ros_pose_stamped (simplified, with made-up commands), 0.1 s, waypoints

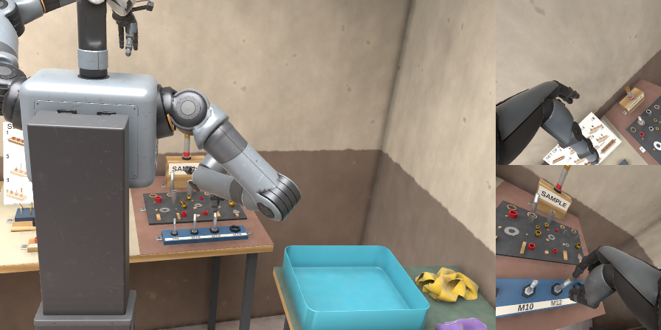R 385 -330 116, 0 1 -100, 92 -39 0, 10, tips 17 28 123, 25 65 125, 6 44 73, -13 41 64. L 610 -21 575, 0 0 -100, -100 0 0, 96, tips 17 13 122, 29 -106 123, 6 -107 125, -18 -107 121. Camera -1084 -203 875, 92 -13 -38, -11 -99 9
right_pose: {position: {x: 0.3848, y: -0.3299, z: 0.1156}, orientation: {x: -0.833, y: -0.553, z: -0.001, w: 0.002}}
right_gripper: {position: 0.0100}
right_thumb: {thumb_x: 0.0168, thumb_y: 0.0280, thumb_z: 0.1234}
right_index: {index_x: 0.0252, index_y: 0.0654, index_z: 0.1249}
right_middle: {middle_x: 0.0056, middle_y: 0.0435, middle_z: 0.0732}
right_ring: {ring_x: -0.0132, ring_y: 0.0411, ring_z: 0.0640}
left_pose: {position: {x: 0.6101, y: -0.0210, z: 0.5746}, orientation: {x: 0.707, y: -0.707, z: 0.000, w: 0.000}}
left_gripper: {position: 0.0960}
left_thumb: {thumb_x: 0.0169, thumb_y: 0.0126, thumb_z: 0.1220}
left_index: {index_x: 0.0291, index_y: -0.1060, index_z: 0.1235}
left_middle: {middle_x: 0.0056, middle_y: -0.1069, middle_z: 0.1246}
left_ring: {ring_x: -0.0180, ring_y: -0.1070, ring_z: 0.1210}

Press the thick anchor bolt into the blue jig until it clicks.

right_pose: {position: {x: 0.3793, y: -0.3294, z: 0.1149}, orientation: {x: -0.834, y: -0.552, z: -0.001, w: 0.003}}
right_gripper: {position: 0.0104}
right_thumb: {thumb_x: 0.0163, thumb_y: 0.0280, thumb_z: 0.1235}
right_index: {index_x: 0.0251, index_y: 0.0651, index_z: 0.1249}
right_middle: {middle_x: 0.0056, middle_y: 0.0437, middle_z: 0.0736}
right_ring: {ring_x: -0.0134, ring_y: 0.0411, ring_z: 0.0654}
left_pose: {position: {x: 0.6101, y: -0.0214, z: 0.5742}, orientation: {x: 0.707, y: -0.707, z: 0.000, w: 0.000}}
